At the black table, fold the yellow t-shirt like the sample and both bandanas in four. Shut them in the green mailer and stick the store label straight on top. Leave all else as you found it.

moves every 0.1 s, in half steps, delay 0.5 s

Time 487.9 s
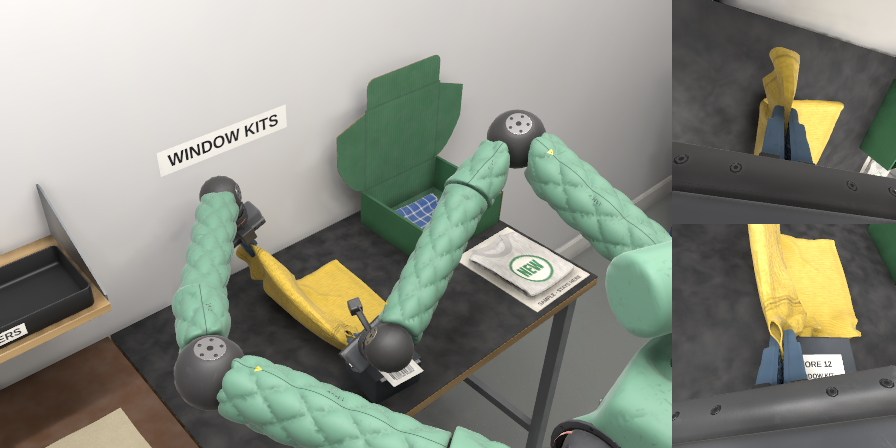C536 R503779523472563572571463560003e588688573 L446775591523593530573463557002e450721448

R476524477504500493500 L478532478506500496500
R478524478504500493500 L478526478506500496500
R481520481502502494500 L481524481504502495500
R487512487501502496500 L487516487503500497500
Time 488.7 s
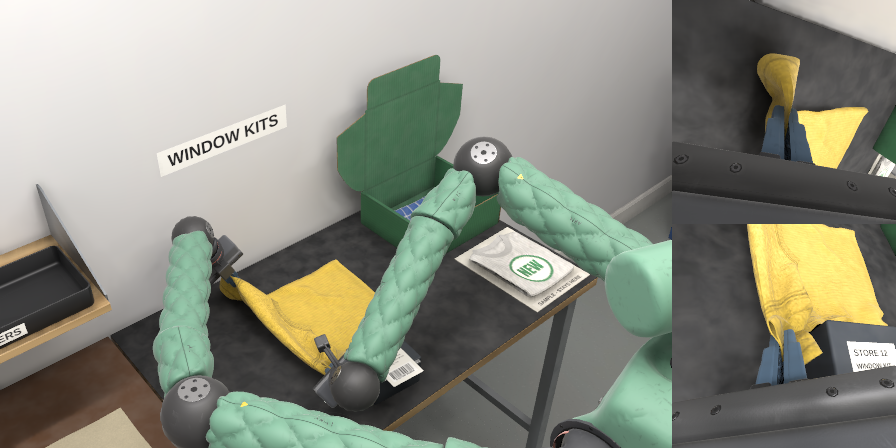C536 R492791514479562575568453557003e571696561 L435789582530588536570454554002e446732438

hold
hold
hold
R504498501
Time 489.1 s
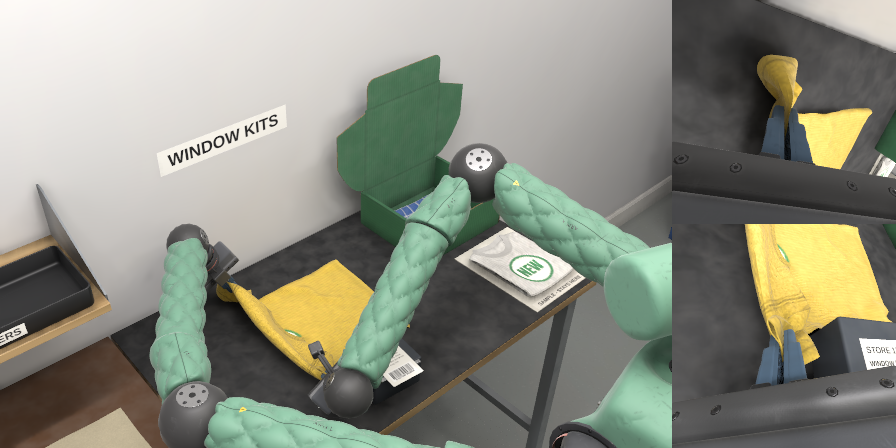C536 R492791514480562576568453557003e570697560 L434790581531588537570453554002e446732437

hold
hold
hold
hold
R501498498501500498500 L501500498501500498500
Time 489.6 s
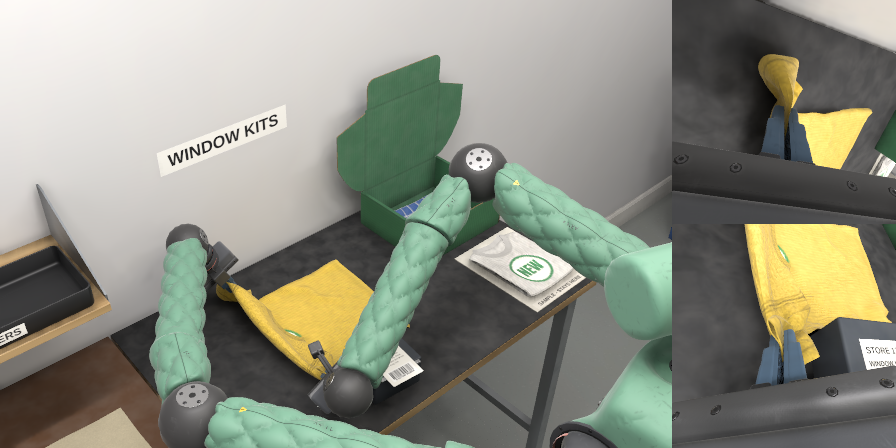C536 R491792514480562576568453557003e570697560 L434790581531588537570453554002e446732437

R497500497501500496500 L499504496503502497500
R494504494502500494500 L496510492504502495500
R490506491504502495500 L493512489504500495500e504520508
R490508491504502493500 L492514491504500493500
R490506491503502492500 L492512491506502494500
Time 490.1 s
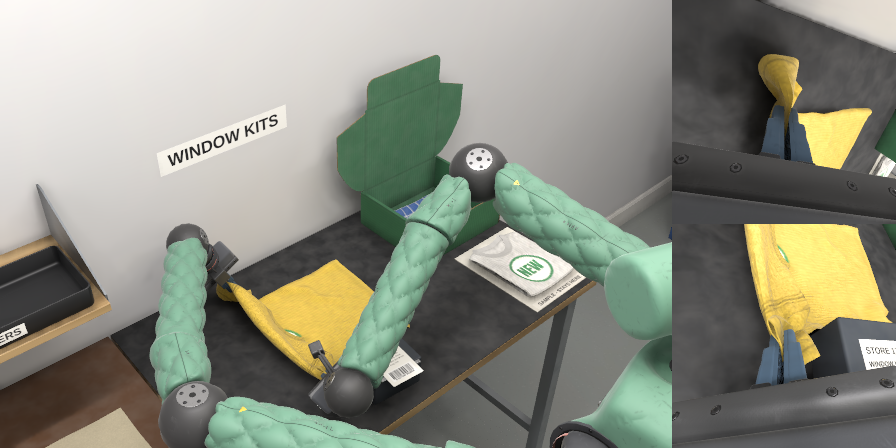C536 R491792514480562576567452557003e570697560 L434790581531588537570453554002e446733437

R490508491503500492500 L495518490506502496500
R490506491503500492500 L492512491506500496500
R490506491504502493500 L494512492504500493500
R492506493504502493500 L495514490504500493500
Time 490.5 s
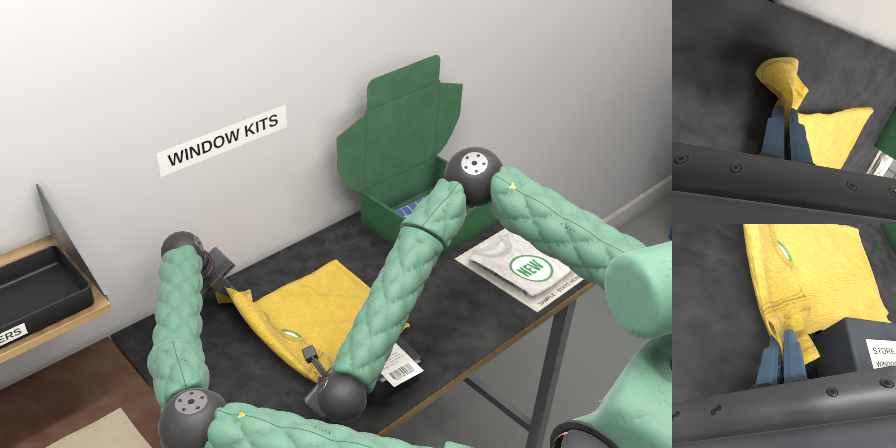C536 R489793512484561577566448555003e567698556 L432793579535585539568449552002e445735435

R492506493 L496510492504502495500
R496502494501500496500 L497506495503500497500
hold
L503498499
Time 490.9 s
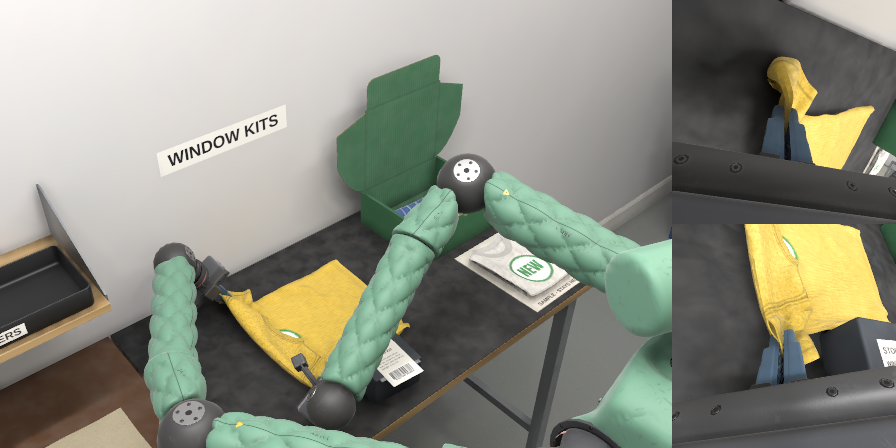C536 R487795511488561578563444553003e563700553 L430797577539582542566444550002e445739433

R502498501
hold
hold
R503496499
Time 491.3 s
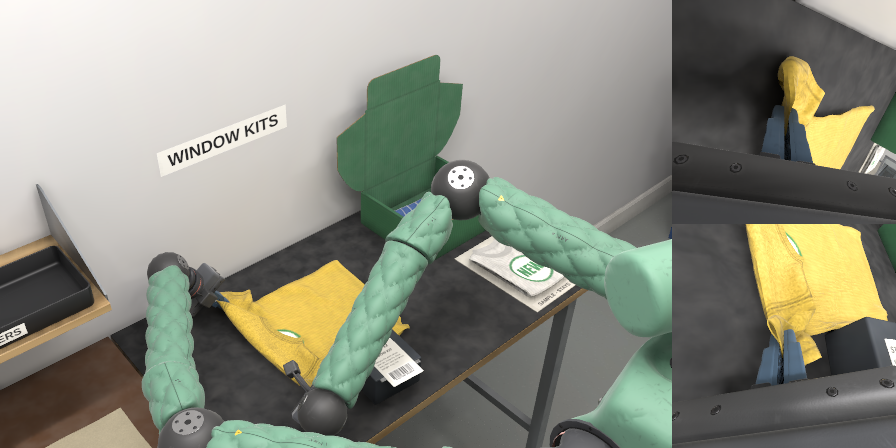C536 R485797510490560579562441552003e561701550 L429800576541580543565441548002e445742432

hold
R503494499 L504494501
hold
hold
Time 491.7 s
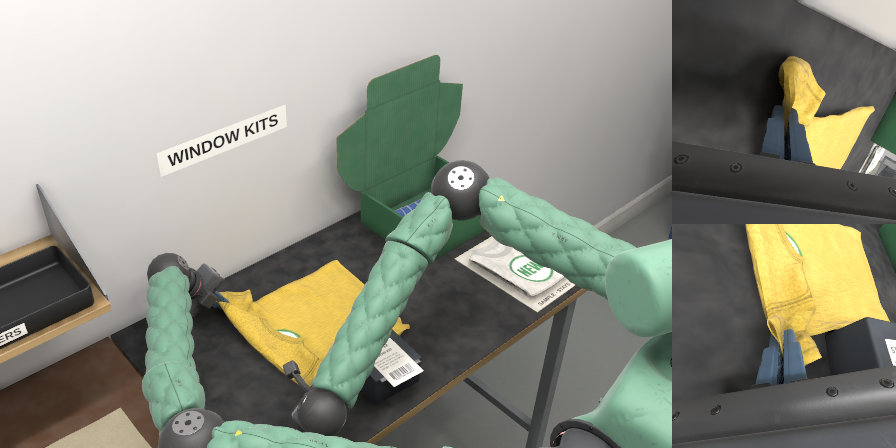C536 R485797510490560579562441552003e561701550 L429800576541580543565441548002e445742432

hold
R504498499500500500510
R504498499500500500505
R503496499500500500515
L504496499
R501496498500502500524
R501496498
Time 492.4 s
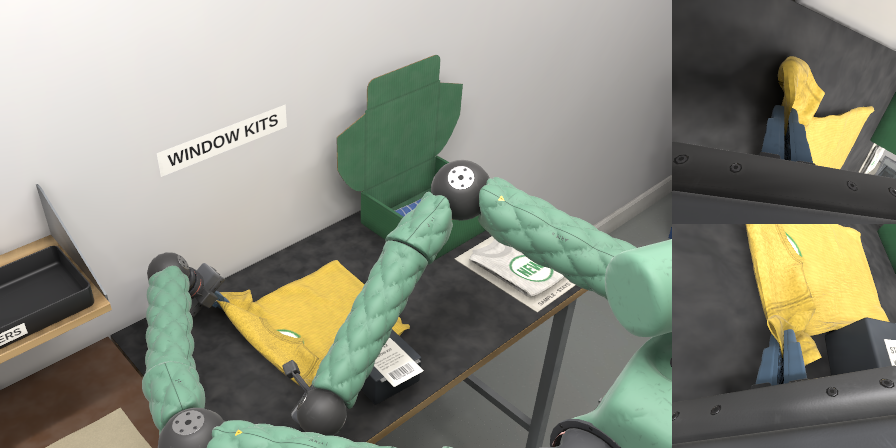C536 R485797510490560579562441552009e561701550 L429800577541580543565441548002e445742432

R499496497500500500508 L503496499
R499494496
R500492494
R501486492
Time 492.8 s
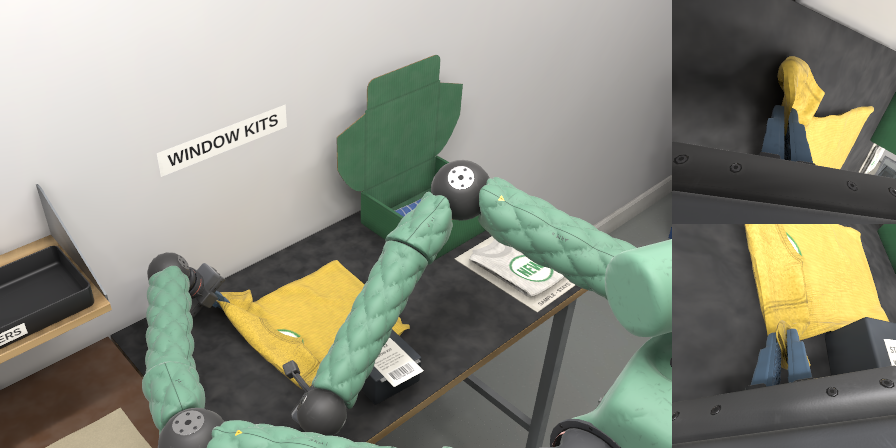C536 R485797510490560579562441552029e561701550 L429800577541580543565441548002e445742432

R502480488500500500504
R501468484
R502460480
R504452476
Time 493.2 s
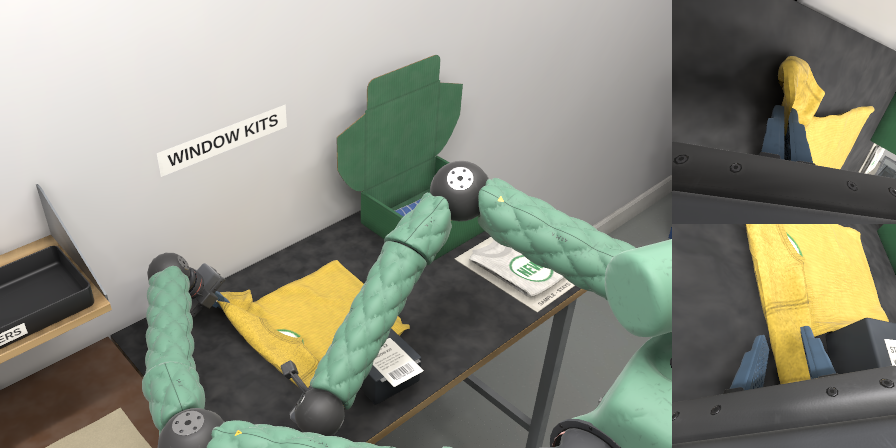C536 R484796509490560579562441552037e560701549 L429800576541580543565441548002e445742432

R504452474500500500503e495480484
R503456478e492464472
R504466482e494450466
R503478491e496466475
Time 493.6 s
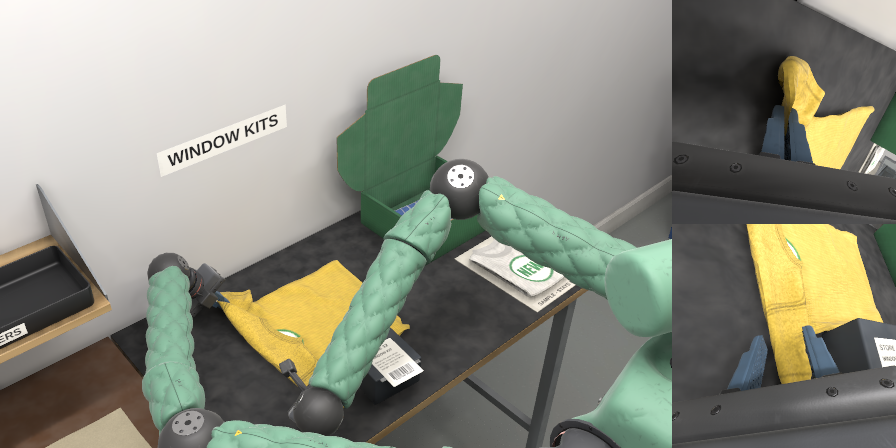C536 R484790506490560579562441552041e560698548 L429800576541580543565441548002e445742432

hold
hold
hold
hold
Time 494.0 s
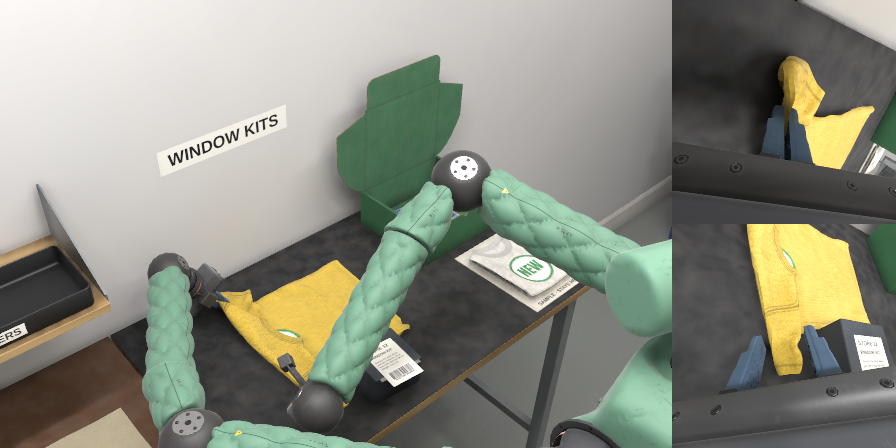C536 R484782501490560579562441552044e560689543 L429800576541580543565441548002e445742432

R500492506495500503500
R497486514487502506500
R495482528479502508500
R494482538474504508500
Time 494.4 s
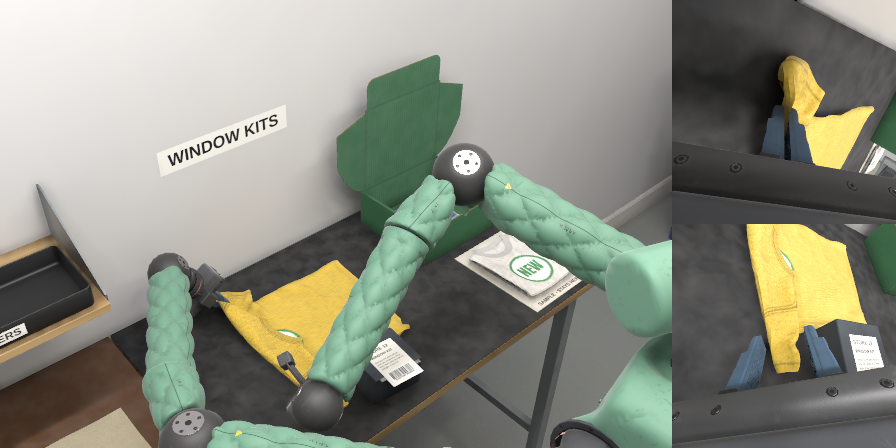C536 R484782501491560579562441552044e560687542 L429800577541580543565441548002e445742432

R493482540469504511500
R492484537469504511497
R492484537469502511500
R494488536472502510500
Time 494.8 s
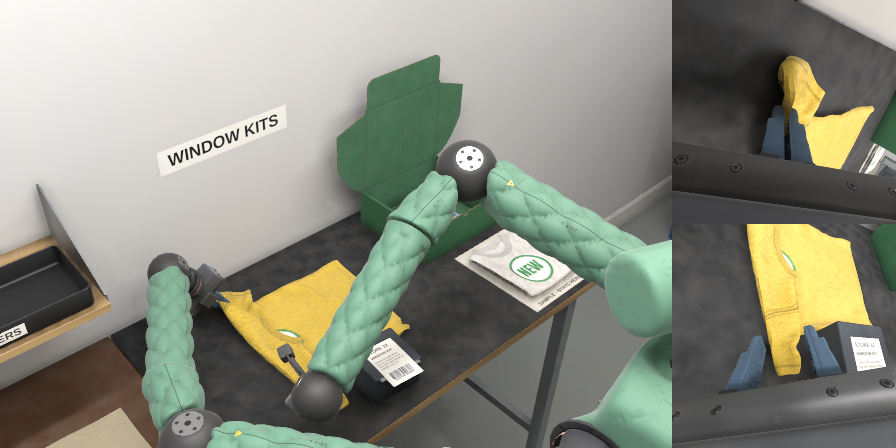C536 R483780504489566574564447556044e564687548 L429800576541580543565441548002e445742432

R497490535471504511500
R499490535469504511500
R501492536469504511500
R501494534469502511500
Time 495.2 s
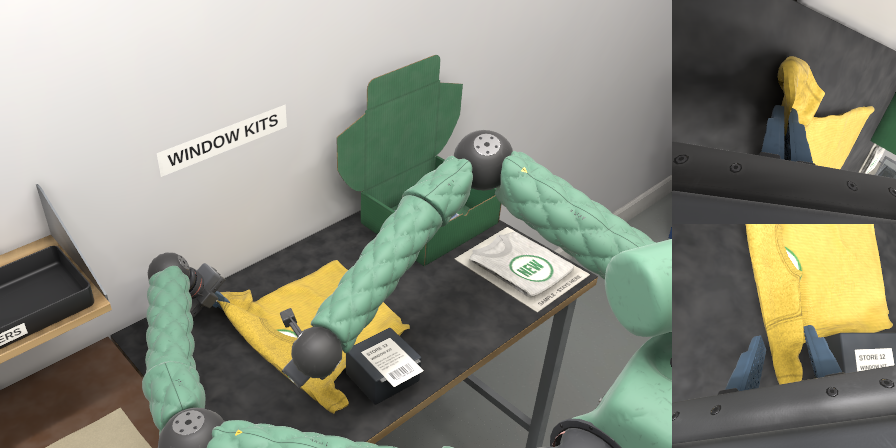C536 R481777513485581557569468565041e575691562 L429800577541580543565441548002e445742432

R503496530469502511500e549546550
R503496530469504511500
R503496528472502510500
R507498530469500511497
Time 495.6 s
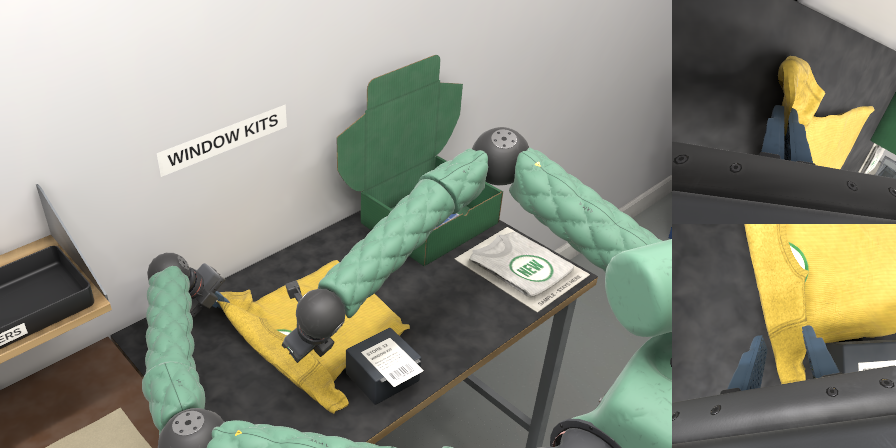C536 R480775520481589541572485567041e586697575 L429800577541580543565441548002e445742432

R508500528469498511497
R510504528471498511500
R510510528471498511500
R512514527471496511500
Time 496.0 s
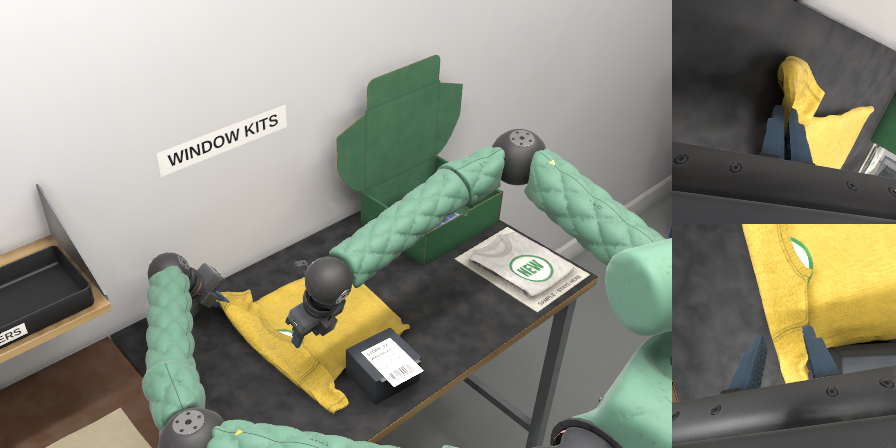C536 R480775526474594522574505567041e597705585 L429800576541580543565441548002e445742431

R512518527470496513500
R514520528470496513500
R515524530470496513500e556578523
R514526528471496511500e549578516
